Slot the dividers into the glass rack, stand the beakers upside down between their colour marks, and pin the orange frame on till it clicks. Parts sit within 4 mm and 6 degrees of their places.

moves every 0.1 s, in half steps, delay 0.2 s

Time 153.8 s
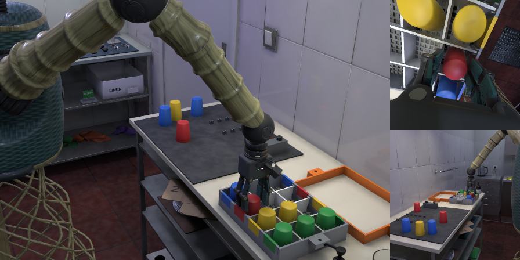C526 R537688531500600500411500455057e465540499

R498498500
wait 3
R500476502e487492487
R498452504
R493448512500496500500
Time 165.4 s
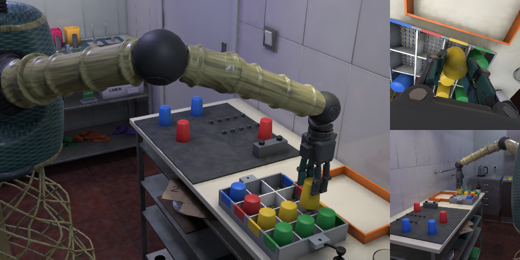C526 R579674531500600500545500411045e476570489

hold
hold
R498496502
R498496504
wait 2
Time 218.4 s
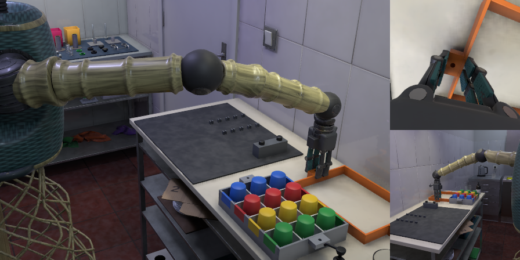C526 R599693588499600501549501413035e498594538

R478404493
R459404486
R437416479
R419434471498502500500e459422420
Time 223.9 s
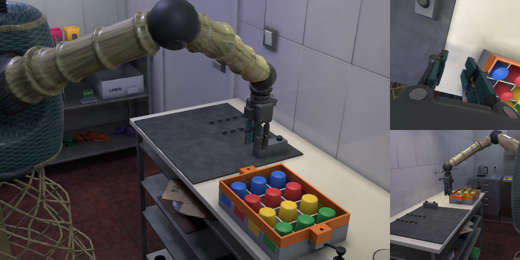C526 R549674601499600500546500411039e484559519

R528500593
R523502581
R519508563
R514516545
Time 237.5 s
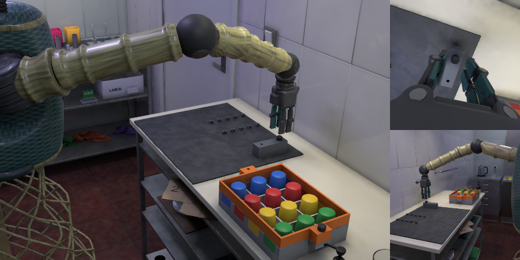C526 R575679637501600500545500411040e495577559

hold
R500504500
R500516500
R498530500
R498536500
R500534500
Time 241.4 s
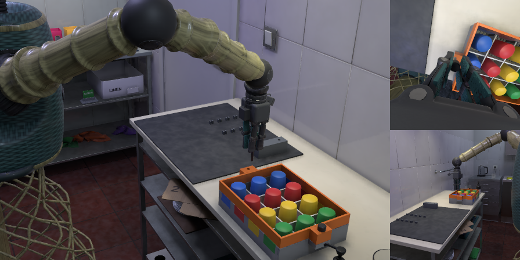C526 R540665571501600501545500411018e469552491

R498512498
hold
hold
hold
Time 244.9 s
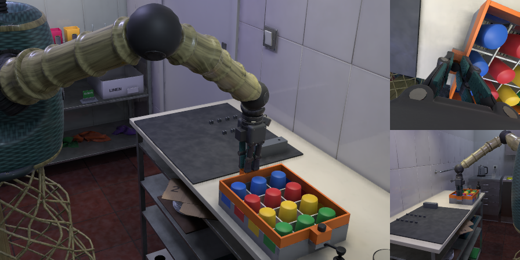C526 R539680569500600500545500411018e473558493

hold
hold
R498490500
R498474500
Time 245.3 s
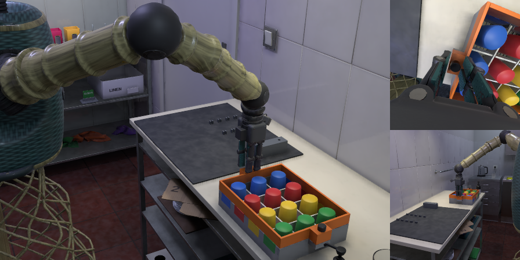C526 R539680569500600500545500411030e473558493

R500450500500500500530e483484487
R500426500e475476483
R498416500e473470485
R498422502e476472489
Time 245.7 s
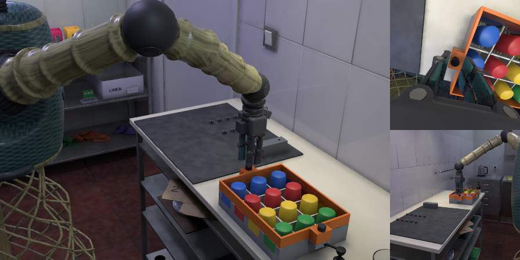C526 R539667569501600500545500411030e469554490

R500440502
R502460502
R500478502
hold
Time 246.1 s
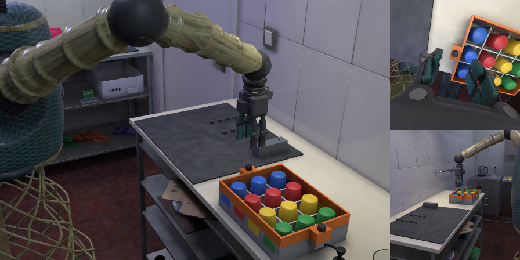C526 R539655569500600500545500411060e465549489

R500498500
hold
hold
hold
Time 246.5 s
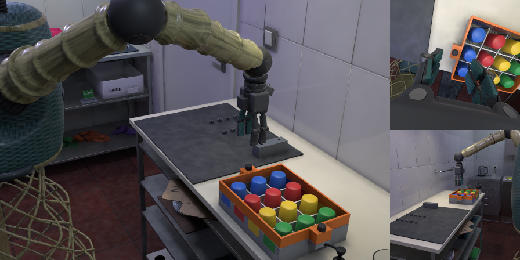C526 R539655569500600500545500411060e465548489

hold
hold
hold
hold
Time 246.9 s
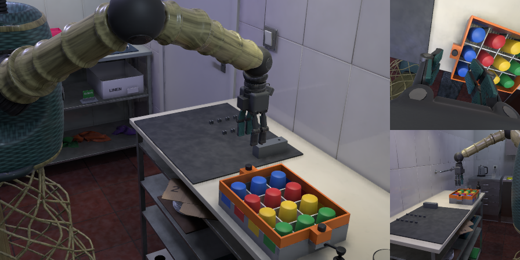C526 R539655569500600500545500411060e465548489

hold
hold
hold
hold
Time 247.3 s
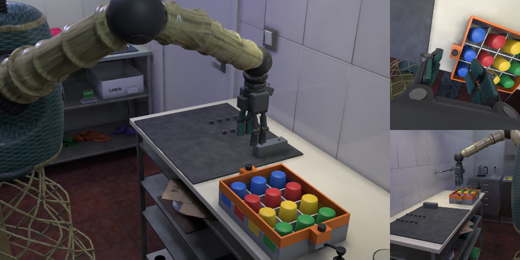C526 R539655569500600500545500411060e465548489

done
